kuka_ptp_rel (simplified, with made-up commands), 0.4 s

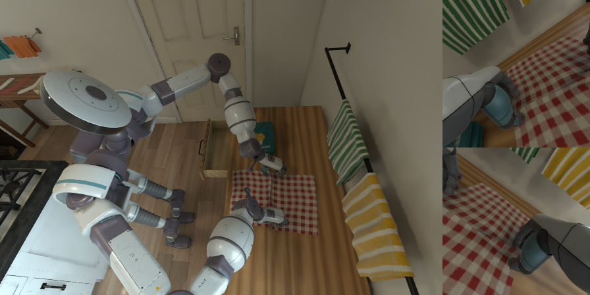R joints 118 44 -118 113 37 -59 92, 720 -133 809, 1 1 -100, 100 0 1, 35, tips 21 30 153, 30 86 155, 6 86 154. L joints 120 41 -119 111 38 -59 93, 737 117 821, 3 0 -100, -100 0 -3, 46, tips 21 -25 153, 30 -91 155, 6 -91 154. Torso joints 435. Base. Camera 625 -460 1886, -14 57 -81, 99 8 -12

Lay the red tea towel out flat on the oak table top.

R: PTP_REL {A1 0.09, A2 0.08, A3 0.05, A4 0.14, A5 0.09, A6 -0.09, A7 -0.06}
R: GRIP(44.9)
R: SET_thumb({thumb_x -0.2, thumb_y -3.8, thumb_z 0.0})
R: SET_index({index_x 0.0, index_y 3.1, index_z 0.0})
R: SET_middle({middle_x 0.0, middle_y 2.9, middle_z 0.0})
L: PTP_REL {A1 -0.07, A2 -0.01, A3 0.02, A4 -0.10, A5 -0.02, A6 0.06, A7 -0.04}
L: GRIP(51.7)
L: SET_thumb({thumb_x -0.1, thumb_y 2.7, thumb_z 0.0})
L: SET_index({index_x 0.0, index_y -1.9, index_z 0.0})
L: SET_middle({middle_x -0.1, middle_y -2.6, middle_z 0.1})
